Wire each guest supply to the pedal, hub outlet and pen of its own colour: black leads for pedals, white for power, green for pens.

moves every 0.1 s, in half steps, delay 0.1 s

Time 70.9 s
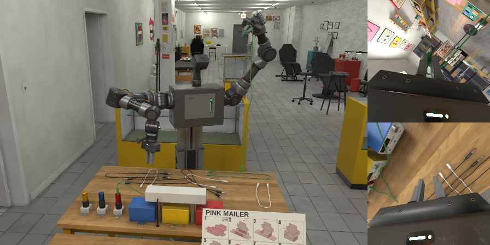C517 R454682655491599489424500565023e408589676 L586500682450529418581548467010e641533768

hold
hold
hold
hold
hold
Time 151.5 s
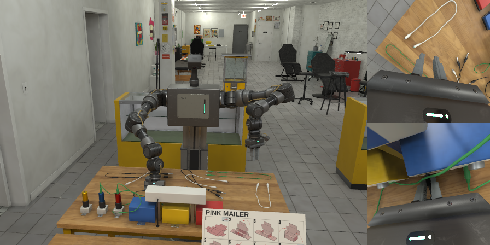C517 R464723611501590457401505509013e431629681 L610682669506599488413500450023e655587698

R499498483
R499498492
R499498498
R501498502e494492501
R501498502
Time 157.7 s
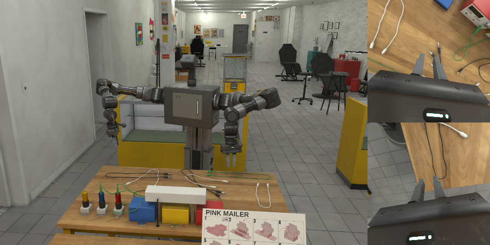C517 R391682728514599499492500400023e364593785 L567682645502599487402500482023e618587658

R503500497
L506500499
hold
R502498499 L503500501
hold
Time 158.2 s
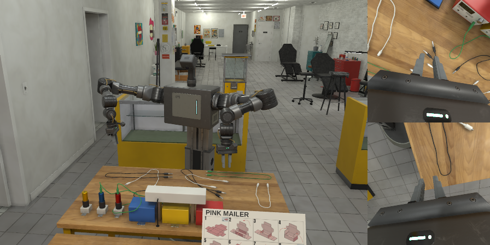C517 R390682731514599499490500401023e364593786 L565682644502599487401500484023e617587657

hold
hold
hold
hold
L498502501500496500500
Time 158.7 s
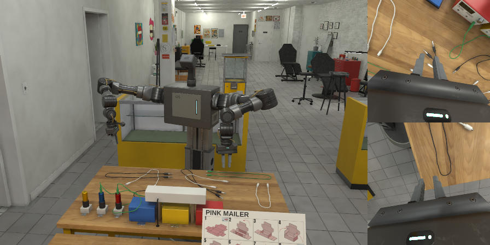C517 R390682730514599499490501401023e364593786 L564682644502599487401500484023e617587657

L495502502500492500500
L490504502500488500500
L486506504500482500500
L482510504497476499500
L478512505497470499500
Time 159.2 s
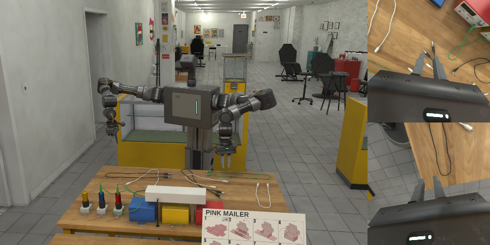C517 R390682731514599499490500401023e364593786 L562684645503599487404500473023e612587655

L475514507497464499500
L472514506500460500500
L472516506500460500500
L470516507498460501500
L471516509497458499500e442502483
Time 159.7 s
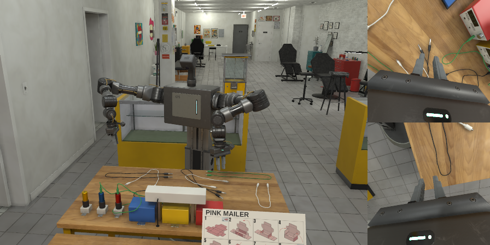C517 R390682731514599499490500401023e364593786 L556687646509599487417500444023e600588650

L471516509499458498500e442500484
L471516509499458498500
L471516509499460498500
L470516507497460499500
L471516509499458498500
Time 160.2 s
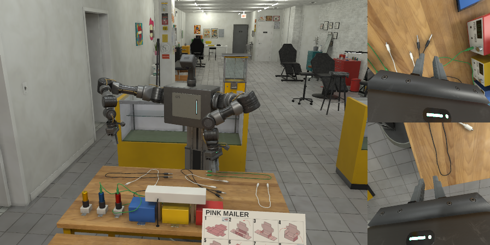C517 R390682731514599499490500401023e364593786 L548691648514598490442500419023e587589647

L473516508499458498500
L471516509499458498500
L471516509500460500500
L468516508500460500500
L471516509499458498500
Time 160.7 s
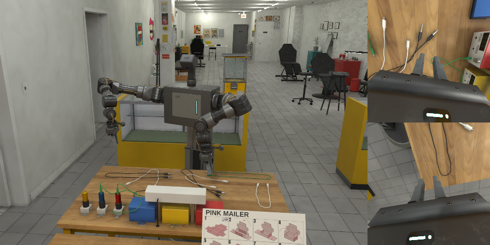C517 R390682731514599499490500401023e364593786 L541695650518598495475500403023e577593645

L471516509499458498500
L471516509499460498500e466510498
L469516510499460498500
L469516510499458498500
L469516510502458499500
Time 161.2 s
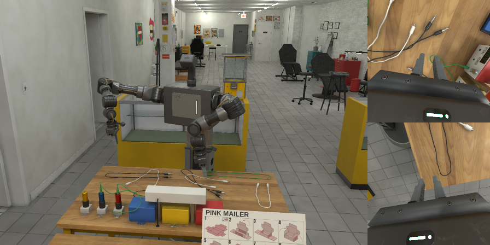C517 R390682731514599499490500401023e364593786 L533700653521598502511500401023e568597644

L471516509502460499500
L471516509502460499500
L468516508499460498500
L469516510499458498500
L467516510499460498500
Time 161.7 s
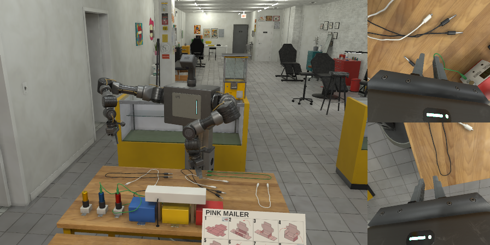C517 R390682730514599499490500401023e364593786 L527703655520598509542500409023e563602644

L469516510502460499500
L468516508502458499500
L468516508502458499500
L469516510502460499500
L469516510502460499500
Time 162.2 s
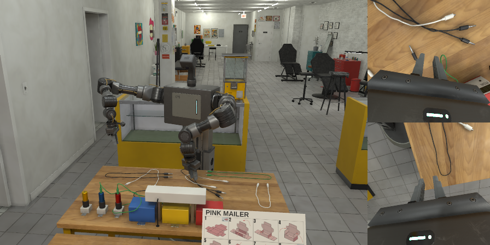C517 R390682730514599499490500401023e364593786 L518708657516597518574500432023e559610644

L467516509500458500500
L467516509500458500500
L470514507502462499500
L475512507502466499500
L478510505500472500500
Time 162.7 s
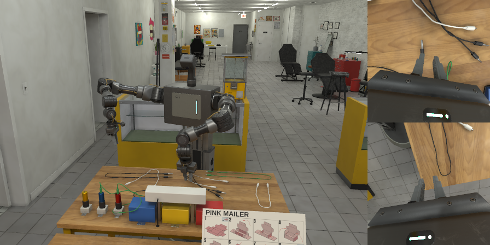C517 R390682731514599499490500401023e364593786 L510712659510597523592500462023e557616645

L482510504500478500500e496510502
L486508504501486502500e498506501
L491504504501490502500e500502500
L496500502500494500500
hold
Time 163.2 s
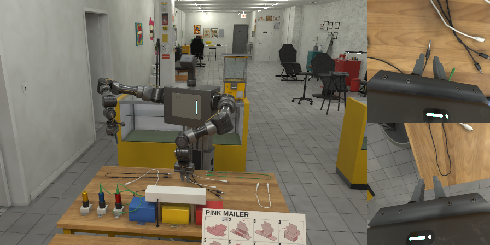C517 R390682731514599499490500401023e364593786 L506713660506597525597500476023e556617645

hold
L502508499504500500500
L502516499508500499500
L502530499514500496500
L501540497518500496500
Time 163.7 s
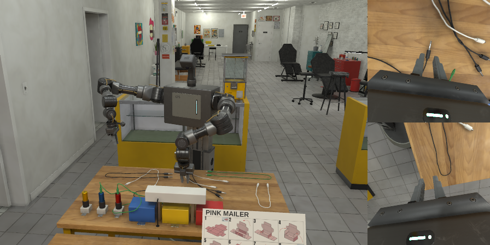C517 R390682731514599499490500401023e364593786 L506716660507596528597500477023e554620646

L501548497518498496500
L501548497516498497500
L502542499512500497500
L502532499506500499500
L500520500
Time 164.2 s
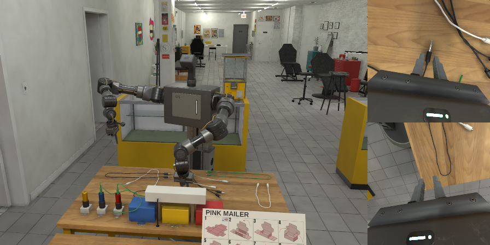C517 R390682730514599499490501401023e364593786 L507726660509591541598500478023e549628648

L501512502
L500506500
hold
hold
L500498500500500500477
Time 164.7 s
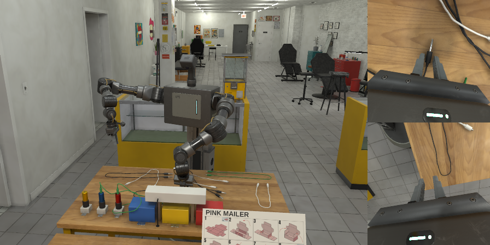C517 R390682730514599499490500401023e364593786 L507729660509591542598500478023e548630649

hold
hold
hold
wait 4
L500494500
L502486499
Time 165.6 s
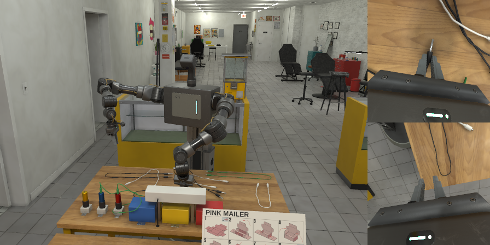C517 R390682731514599499490500401023e364593786 L507729660509590542598500478012e548630649

L506474493496500502500
L512462488494500501500
L522450477490498502500
L533442467486498502500
L544444460478498505500
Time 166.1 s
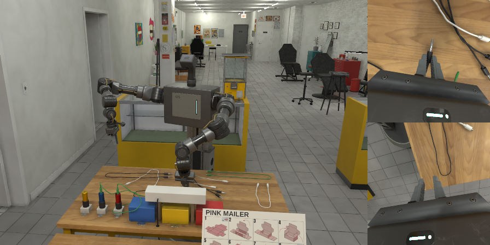C517 R390682731514599499490501401023e364593786 L510720656508593537598500479012e556621645

L551450462474498505500
L559460465469498505500
L562468467466498507500
L566474470464496508500e589464502
L566476472461496507500
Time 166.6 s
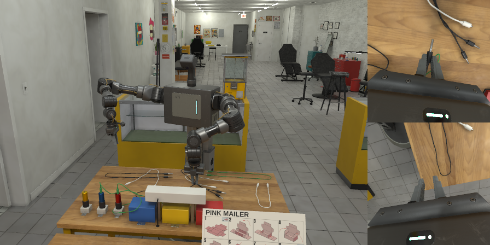C517 R390682731514599499490501401023e364593786 L523709647502599512598500480012e578611643

L566478472461496507500
L568478471461498507500
L568478467461496507500
L568478461460496505500
L566482448460496505500
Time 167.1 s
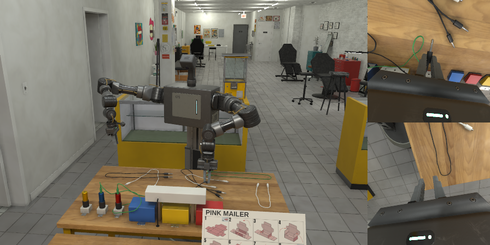C517 R390682731514599499490501401023e364593786 L540704639496598478599500483012e598607646

L564484434460498505500
L561486417461498507500e581508529
L559488407463496506500
L559488398463496506500
L559488397460498505500
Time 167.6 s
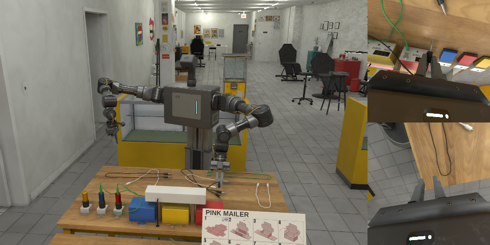C517 R390682731514599499490500401023e364593786 L555700620493585448599500486012e617610654

L560486394460498505500
L559486398460496505500
L555490403463496506500e546524534
L549498410463498506500e529528524
L535510423465500505500e509538511
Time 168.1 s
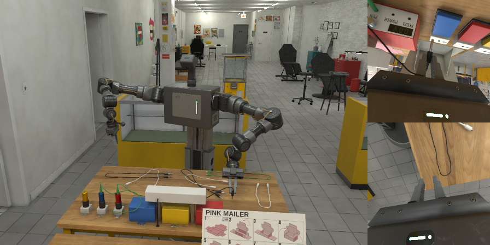C517 R390682731514599499490500401023e364593786 L570697595492564424599500489012e631617663

L523522439469500503500e494550501
L511532457472498502500e479554492
L503536472477498502500e474554490
L497530484484500503500e480546496
L494520492490502502500e486534498
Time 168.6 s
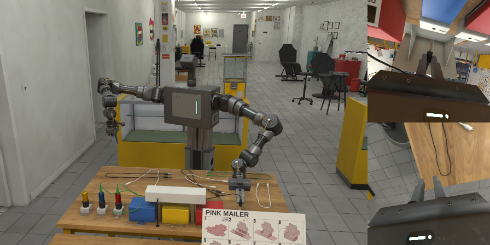C517 R390682730514599499490500401023e364593786 L575704583492545411600500491012e627629662

Le493518499
L497502499
hold
hold
hold
hold
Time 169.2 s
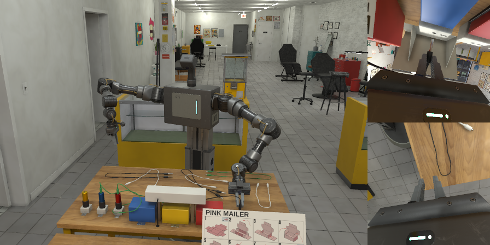C517 R390682730514599499490501401023e364593786 L574706582491542410600500490012e627631662

L499508503
L500516504
L500518504
L501512502
L500508500
L500508500
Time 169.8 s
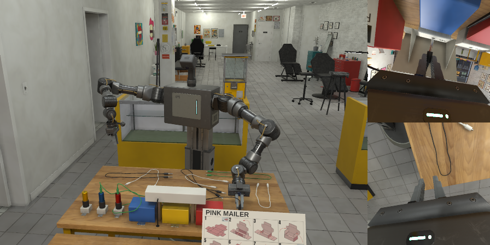C517 R390682730514599499490501401023e364593786 L574709582491542410600500490012e625633662

L500510500
L498510501
hold
hold
L500500500
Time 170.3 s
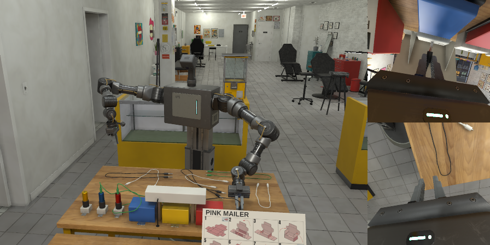C517 R390682730514599499490500401023e364593786 L574711582491542410600500490012e624634661

hold
hold
L500508500
L500516500
L500520500
L498522501
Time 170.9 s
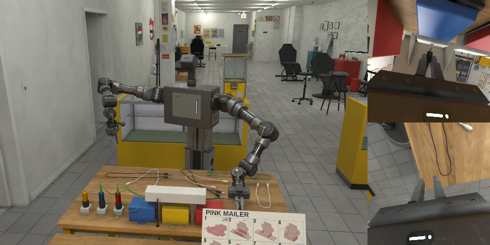C517 R390682731514599499490500401023e364593786 L574713582491541409600500490012e623636661

L498526501
L498526501
L498530501
L500534500
hold
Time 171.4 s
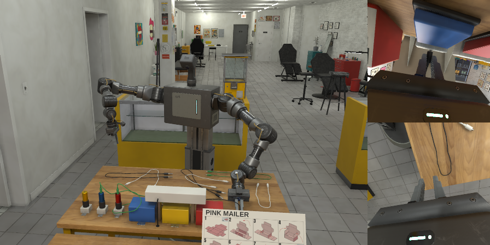C517 R390682731514599499490500401023e364593786 L574717582491540409600500491012e621639661

hold
hold
hold
L498522501
L498524501
hold
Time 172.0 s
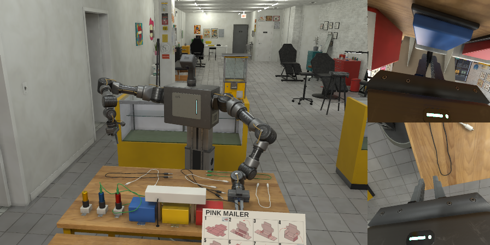C517 R390682731514599499490500401023e364593786 L574717582492539408600500491012e621639661

hold
L498516501
L498508501
L498502501
L498496501
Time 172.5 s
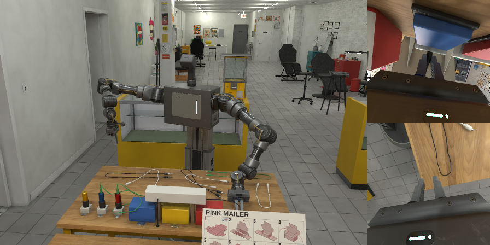C517 R390682731514599499490500401023e364593786 L574717582492541409600500491012e622639661

hold
L498496501500500500500
hold
hold
L498496501498500501511
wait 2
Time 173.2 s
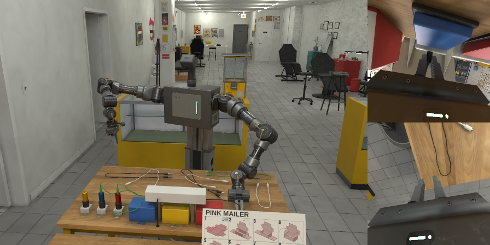C517 R390682730514599499490501401023e364593786 L574716582492542409600500491015e622638661

hold
hold
hold
hold
hold
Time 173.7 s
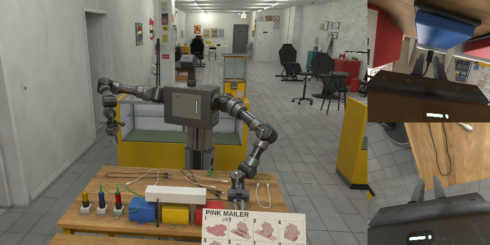C517 R390682730514599499490501401023e364593786 L574716582491541409600500491023e622638661

R504502494500504500500 L500494504
R509504487500506500500 L500486511
R519508474499512498500 L503476521
R526512464499518498500 L502466530502502499500
R535516451499524498500 L503452540504506500500
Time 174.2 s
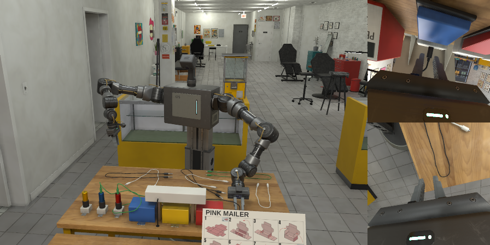C517 R393684726514599498482500402023e364594781 L574712586491542410600500490023e626635663

R542518443499528498500 L502442548504512500500
R550522431499534498500 L501438555508518499500
R554524425498538496500e523508419 L498440554510524498500
R557524422498540496500e524512421 L494448551514528496500
R556524420497540497500e528516421 L493458547515534495500
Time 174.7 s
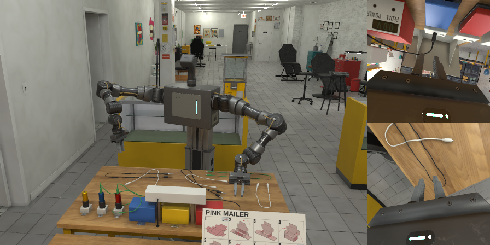C517 R404689711515599494457501410023e367595767 L574699598480547414597500477023e638626670

R557526422497538497500 L489466544515536495500
R555526422497538499500 L489474543517538494500
R557524426497540499500 L489478543517538494500
R556524431497540497500 L492478541516538493500
R556526439497540497500 L492478541516538491500
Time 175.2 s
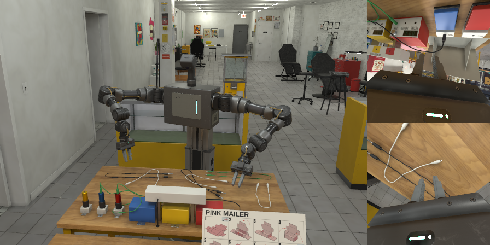C517 R419696690513598487427500432023e377602744 L572691610457561433584500445023e650616683

R556526450497538497500 L492476541515536489500
R558526458497538499500e542522443 L490476542514536487500
R557524465497540499500e542520448 L492476541514536487500e504490505
R560524473496540500500e542522452 L492476541512538488500e504494505
R559526480496538500500e541528455 L495478542511538486500
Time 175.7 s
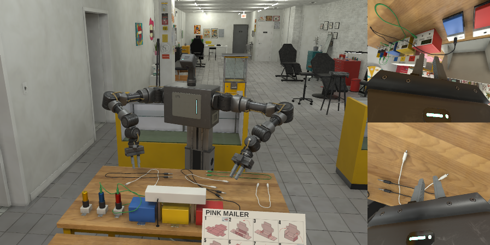C517 R434702679508598481408500460023e387608730 L570685620446572457563500422023e653613687

R560524482497538499500e546528455 L495476542510538484500
R557524481497540499500e547524454 L495476542510538484500
R558526483497540499500 L494476540509536485500
R557524481496538500500 L494476540508536483500
R556524483496536500500 L496476539505538482500
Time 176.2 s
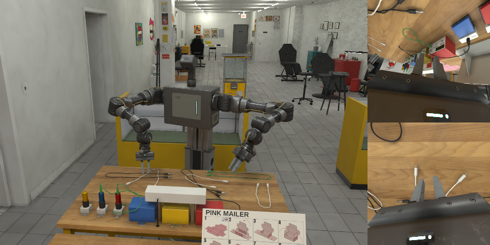C517 R448709674502597476400500493023e400615719 L569679630446582480535500406023e652611685

R551522486497534499500 L497476541505538482500
R541518488497528499500 L495480537505538482500
R531514490498522501500 L495484533503538483500
R521510493498514501500 L496492526503538481500
R514506496500510500500 L496498520501538482500
